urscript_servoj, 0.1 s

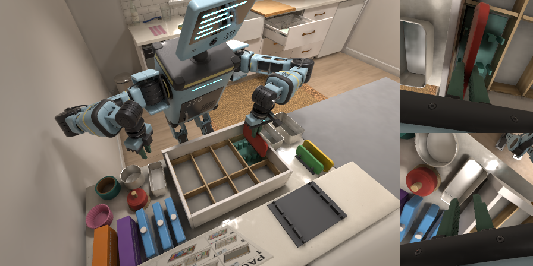R joints 133 91 -84 136 -72 107 -171, 296 -390 196, 0 0 -100, -62 79 0, 22. L joints 121 27 -87 110 97 -93 74, 436 78 144, 0 0 -100, -15 -99 0, 9. Torso joints 423. Base. Camera 825 -419 802, -60 32 -73, 52 85 -6
servoj([2.3144, 1.5955, -1.4579, 2.3793, -1.2624, 1.8643, -2.9790]) # right
rq_move(203) # right
servoj([2.1092, 0.4787, -1.5208, 1.9133, 1.6904, -1.6299, 1.2921]) # left
rq_move(234) # left
set_torso([0.423])
set_base([0.000, 0.000, 0.0000])

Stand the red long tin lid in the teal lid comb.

servoj([2.0903, 0.4800, -1.5320, 1.9191, 1.6679, -1.6167, 1.2943]) # left
rq_move(240) # left
set_base([0.000, 0.000, -0.0001])
